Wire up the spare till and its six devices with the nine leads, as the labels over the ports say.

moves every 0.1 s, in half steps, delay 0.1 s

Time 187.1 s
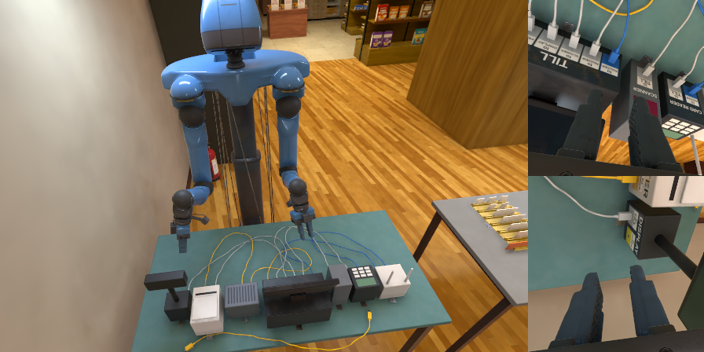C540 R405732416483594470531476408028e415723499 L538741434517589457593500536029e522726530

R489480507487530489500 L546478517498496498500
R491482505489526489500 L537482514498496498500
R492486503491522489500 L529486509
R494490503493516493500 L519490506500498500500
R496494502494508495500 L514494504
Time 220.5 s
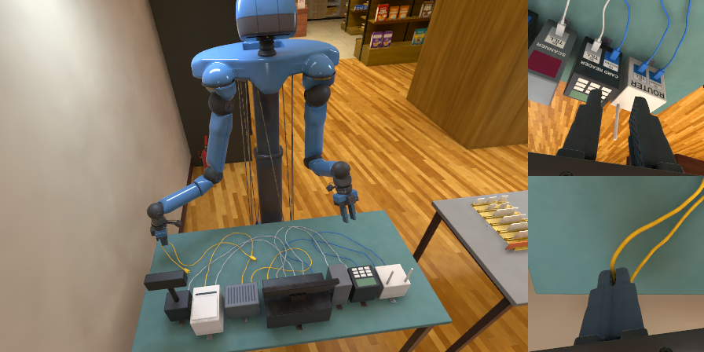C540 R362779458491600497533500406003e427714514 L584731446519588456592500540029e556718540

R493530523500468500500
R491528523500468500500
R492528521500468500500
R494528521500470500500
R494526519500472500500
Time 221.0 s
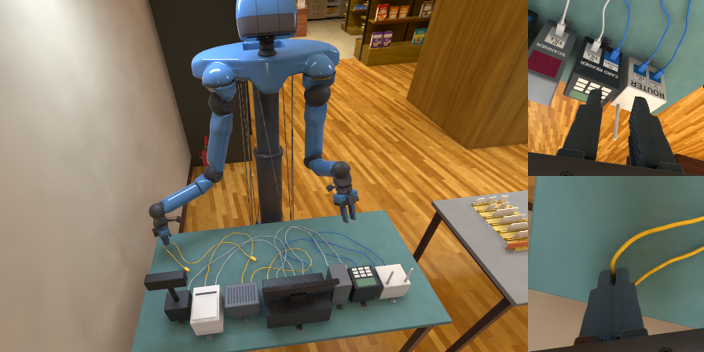C540 R360787465492600494561500420003e426714516 L584731446519588456592500540029e556718540

R494522517500474500500
R496518516500478500500
R497516514500482502500
R497514512500486500500
R497510508500488500500
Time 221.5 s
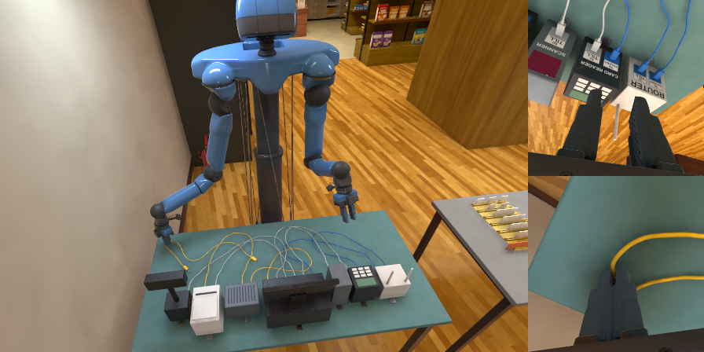C540 R359794469494600492577500436003e426714518 L584731446519588456592500540029e556718540

R497506506500492500500
R500504504500496500540
R500502502500498500540
R500500502500498500540
R500498500500500500540
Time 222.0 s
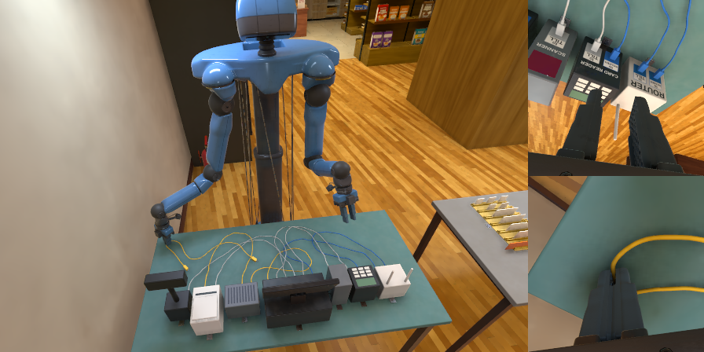C540 R358795471495600492581500442003e425714518 L584731446519588456592500540029e556718540

R500498500500500500540
R500500500500500500529
hold
hold
hold
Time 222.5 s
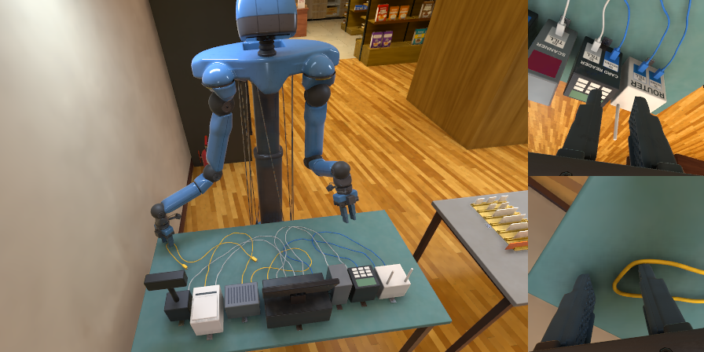C540 R358796471495600492581500442047e425714518 L584731446519588456592500540029e556718540

hold
hold
hold
R499484508500500500468 L496504502500498500500
R500466516 L490510501
R510448521500494502500 L484516502502496500500
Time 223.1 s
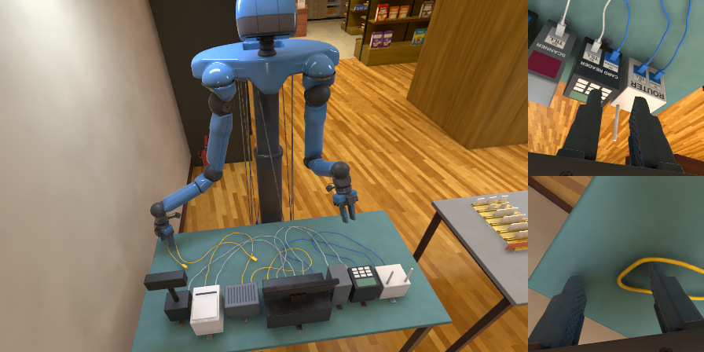C540 R358793472494600492581500442060e426714518 L583732446519588456591500541029e556718540

R524436519498486502500 L479520506502492500500
R546448501496476502500 L473528507502490502500
R562470483496466502500 L467534507502490502500
R569488475496462502500 L463538504502488500500
R571496473494462501500 L459542504502486500500
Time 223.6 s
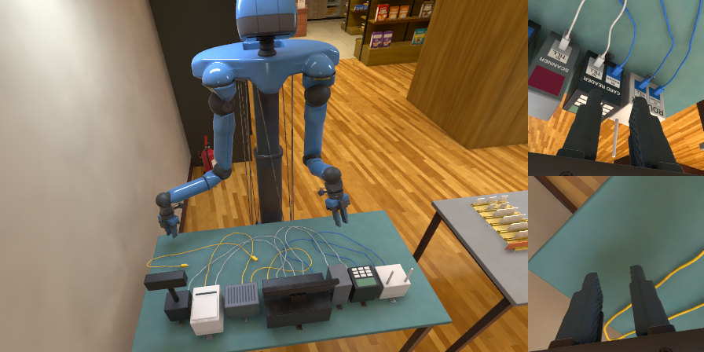C540 R369781472495599488592500461028e436717525 L576739448522589460587500548029e555718544

R571500473494464501500 L457542505502486502500
R569502475494464501500 L457540507502486502500
R571502475492464499500 L457540507502486502500
R571500475492464499500 L457542507502486502500
R571500475492462499500 L457542507502486502500
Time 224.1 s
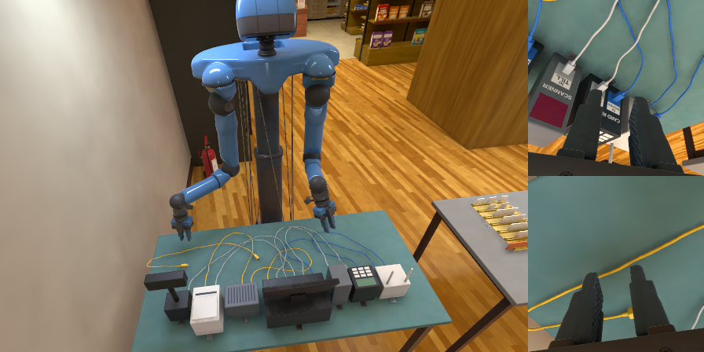C540 R389781465499598480600500495028e446718531 L564751449527590465580500560029e555718547

R571502475492462499500 L457542505504488502500
R571502473494464499500 L457542505504488502500
R571502475494464497500 L457542507502486502500
R571500475492464497500 L457542507502486504500
R571500477492464497500 L457540505502486504500
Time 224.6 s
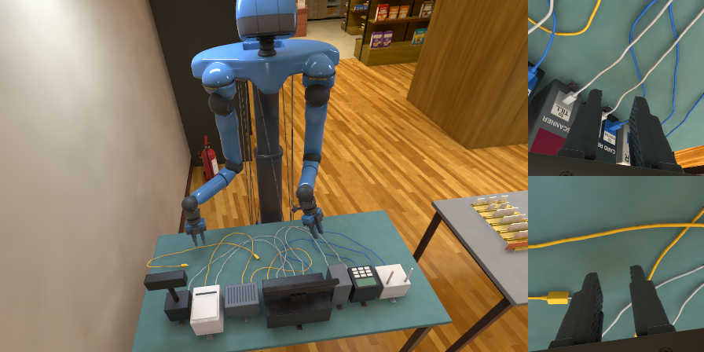C540 R409781458508597475595500530028e451718537 L552763451530591471571499570029e555718545

R573500478494462495500 L457540505502486502500
R573500476494462495500 L457542507502488502500
R571500475494464495500 L459540506502488502500
R571500477494464495500 L461534504502488502500
R571500477494464495500 L467530505502490502500
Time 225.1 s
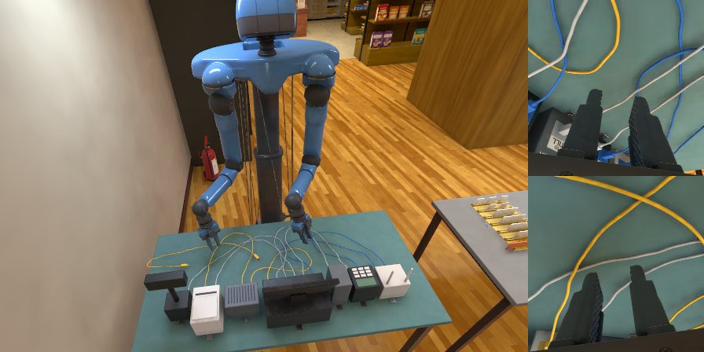C540 R429781452520595475579500561028e451718539 L540774452531592476561500579029e554718541

R569500477494466495500 L473526505502492502500
R560500482494470495500 L477522504500494502500
R552500487496474496500 L481518504500494502500
R535500490498482496500 L488512503
R521500492498488496500 L492506501500498502500
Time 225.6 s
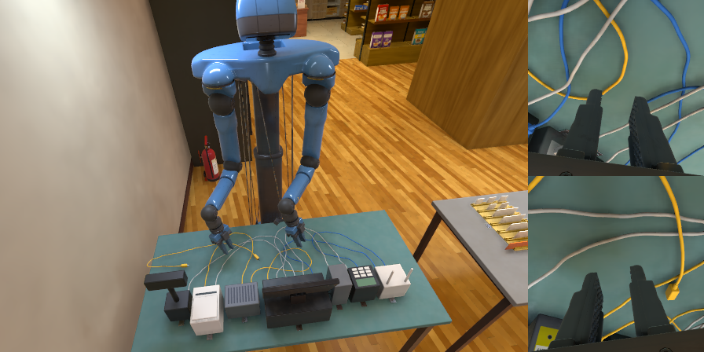C540 R445782447530593479558500581028e449718536 L534781454532592479556500583029e551718537

R510500497
L498500500
hold
hold
hold
B500495500
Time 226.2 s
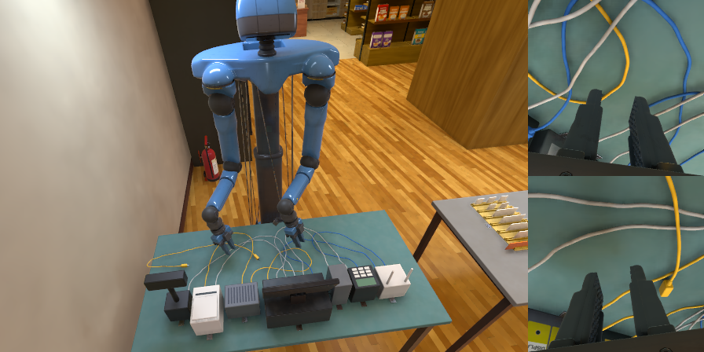C540 R447782446532593479555500583028e448718535 L533782454531593479555500583029e551718537

B501485500
B502474500
B503465500
B503457500
B504451500
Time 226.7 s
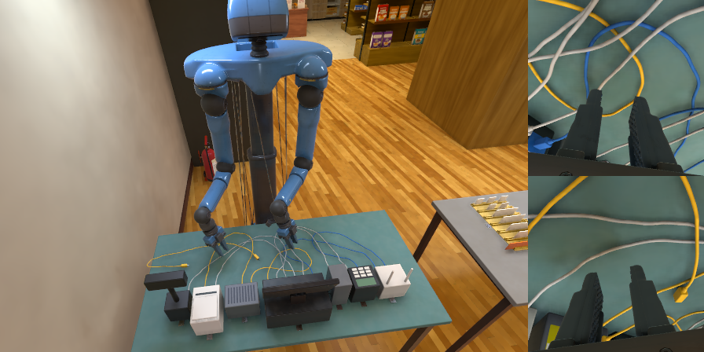C540 R438781445531593479555500583028e439718533 L524782452531593479555501583029e541718535

B504448499
B504447499
R502498500 B504447500
B504450500
B503454500
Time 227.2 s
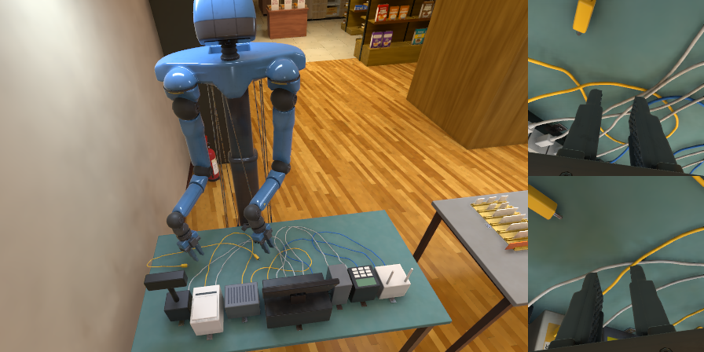C540 R406782439532593479555500583028e410718528 L492781446531593479555500583029e513718530

B503461500
B503468500
B502477500
B501488500
hold
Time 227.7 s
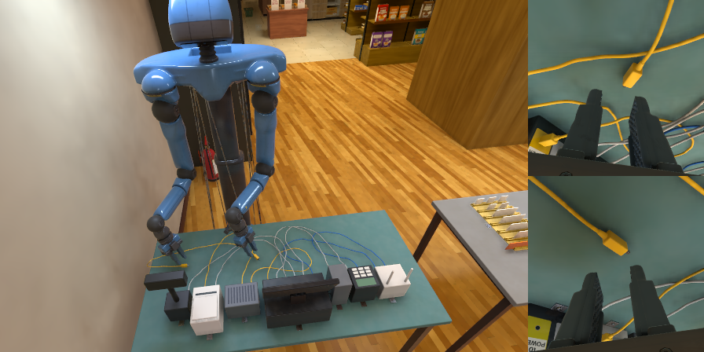C540 R387782435532592479555500583028e390718525 L473781443532593479555500583029e493718526

hold
hold
hold
hold
hold
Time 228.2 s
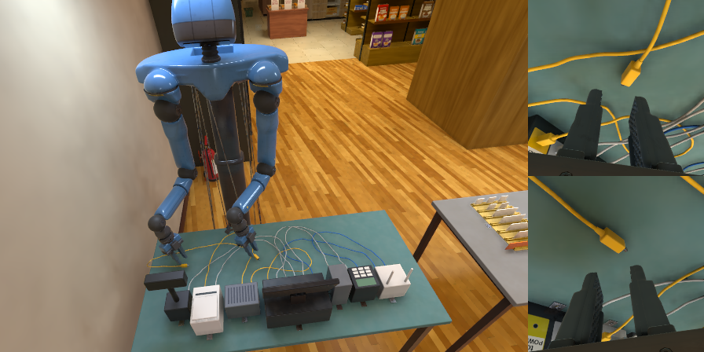C540 R389781435531593479555500583028e390718524 L475782443531593479555500583029e492718526

R498502500500496504472 L498502500504502500472 B500500500
R500504502497490510500 L502504502508502501500
R502508504496484516500 L506508505514504503500
R502510504494478519500 L508512505520506504500
R500512504492476521500 L506514505526508505500
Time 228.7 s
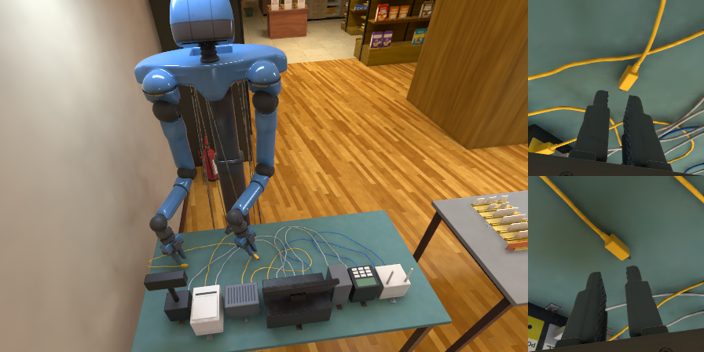C540 R388783436525595480547506588015e390718525 L475783443529595486558495582011e492718524

R498514502492474523500 L504514504528508503500
R498516502490472523500 L504514504530508503500
R498514502488472523500 L506514505530508503500
R500512502486474523500 L506512505528508501500
R502512500484474520500 L507512507526508501500
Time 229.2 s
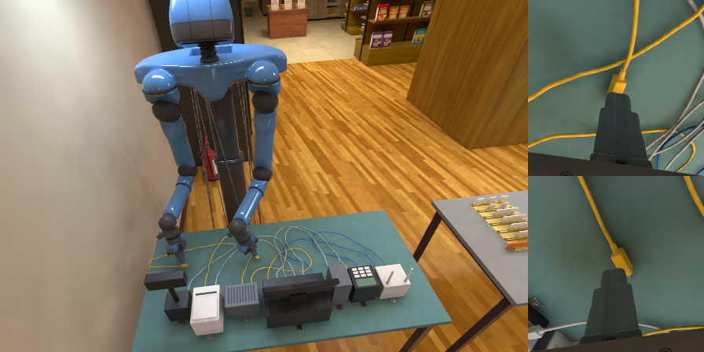C540 R388787436510596474520523595000e390718529 L476787444526596510564475573000e489716514

R502512502484474518500 L506510505524508501500
R500510502486478517500 L504508502520506500500
R498510500489484511500 L502510502512504499500
R500512498491490505500 L502514502506502499500
R500516500496496504500 L500514500
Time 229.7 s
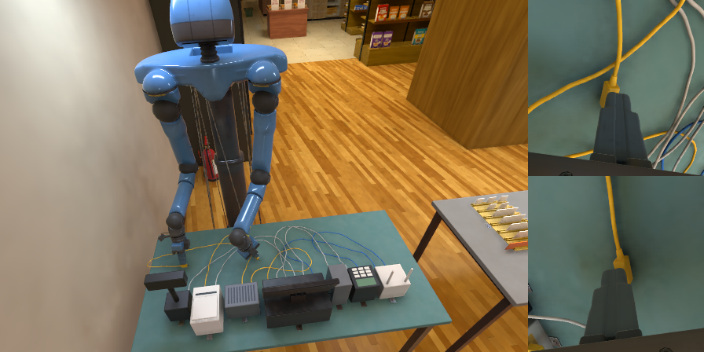C540 R388790436503593463496537593000e390717535 L477790446527593525568463563000e486713504

R500518502 L500514500
R499512506 L496510498
R499506512 L491504493
R501506514 L489504491
R501504512 L491502491
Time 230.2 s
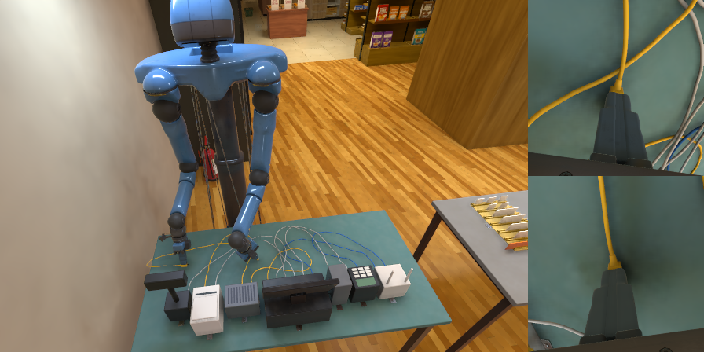C540 R388793438502592462495538592000e390717537 L476793445528593525568462563000e485711501

R499506514 L491504489
R499506514 L491506489
R501506514 L493508491
R501508512 L493508493
R501512512 L495508493
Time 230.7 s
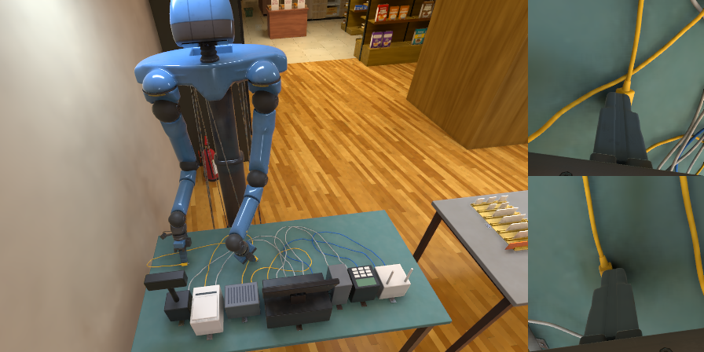C540 R388793441502592462495539592000e390716540 L474793442528593526568462563000e483710497

R499514514 L493504493
R499510510 L494500495
R500502502 L496490496
R500478496 L498472496
R500460498504500498500 L502462500498500500500
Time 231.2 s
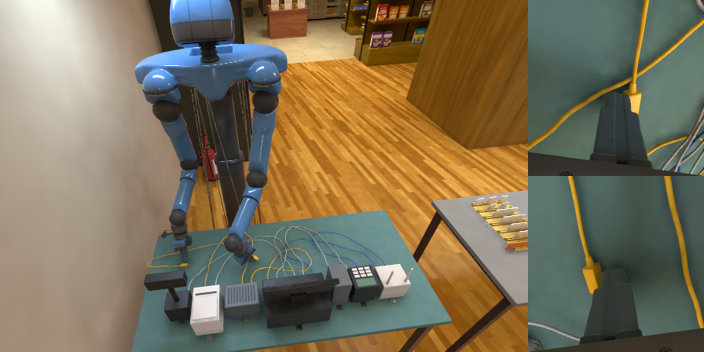C540 R388793443502593462495538592000e390716542 L472793441528593525568462563000e482709495

R500466498513498491500 L504470504486502501500
R499480494520496482500 L505482509472504501500
R499490492525494476500 L507490511466504502500
R499494492527494475500 L507496509464504502500
R499494490529496477500 L505498507464506500500
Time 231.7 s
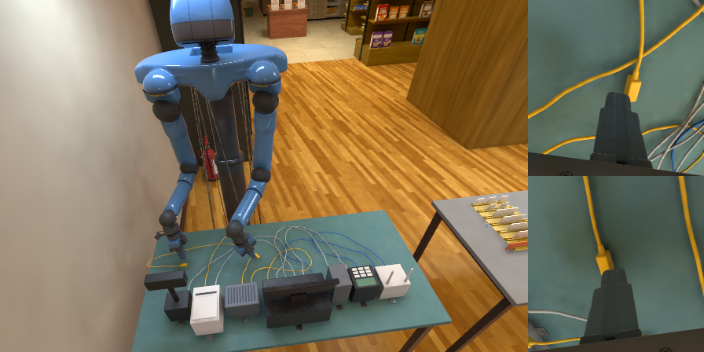C540 R388787442516596478496523597000e391717534 L474786442527596505570478568000e487715510

R499494490527496477500 L506496505466506500500
R499494492522496478500 L506496505470504501500
R499494494520496484500 L505496507474504501500
R500496496513496489500 L503496506482502500500
R500498498509498493528 L502498502490502499528
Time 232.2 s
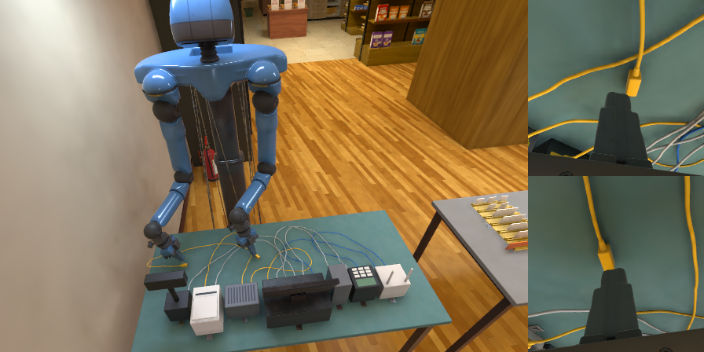C540 R387786439534594498495504600000e388718517 L475785444525594477573497568000e494718528

R500498500504500496500 L500500500496502500500
L500500500498500500500
L500500500
hold
hold
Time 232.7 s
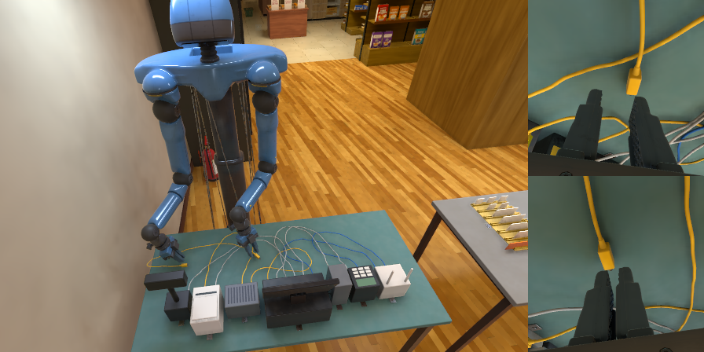C540 R387785439537593502494500600016e387718514 L475785444526593472573500568028e495718531

hold
hold
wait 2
R500502498504500502472 L502502502499500506472
R500504498507498507500 L504504502501500512500
R502506498513496513500 L506506503502500518500
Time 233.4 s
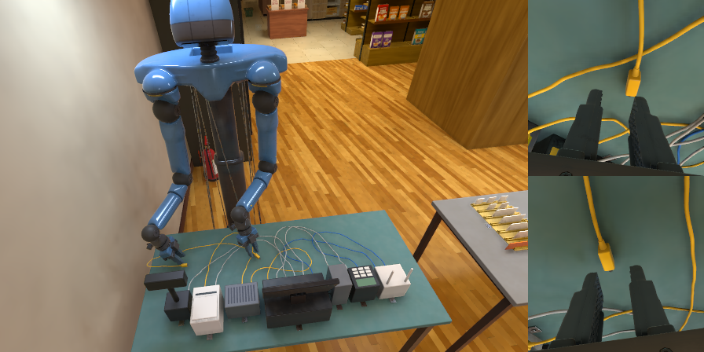C540 R387785439537593503495499600028e387718513 L475785444524593472573501568028e495718531

R502508498516494520500 L506508505501500524500
R502510496520494524500 L505510507501500530500
R500510496522494524500 L508508505500500534500
R500508496522494524500 L508508505498500534500
R500508496521494526500 L506508505499500532500
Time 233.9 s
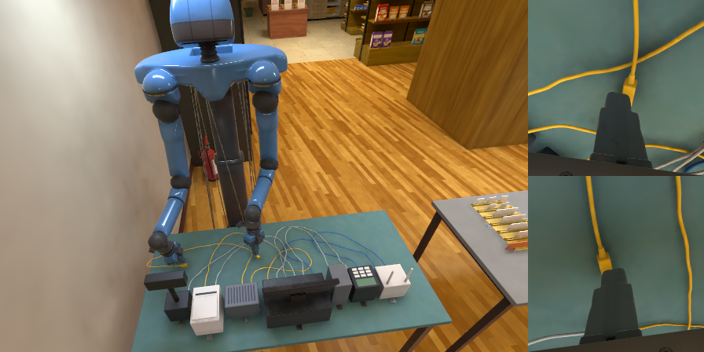C540 R388788438516596522491479597000e387716504 L477788446497596474570521568000e497718537

R500506496520494524500 L506506505499500528500
R500504496516496518500 L506506503499500524500
R500508498511498511500 L504508502498500518500
R500512500507498509500 L502512502499500512500
R500514500 L500516502
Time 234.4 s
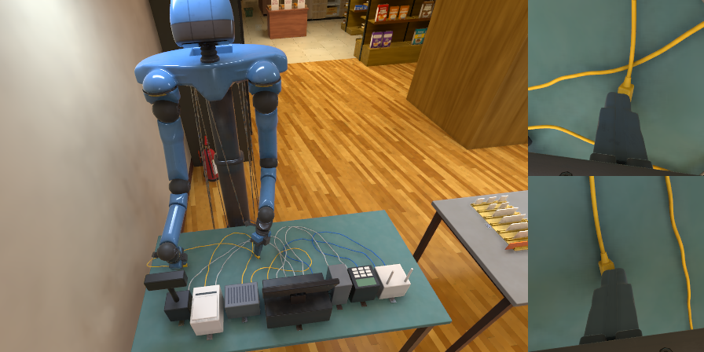C540 R388791437498593537492463593000e389713493 L478790446475593472563537568000e497718540

R500516498 L500516502
R501512494 L504510504
R501506492 L507506509
R501506490 L509506509
R501506488 L509504509
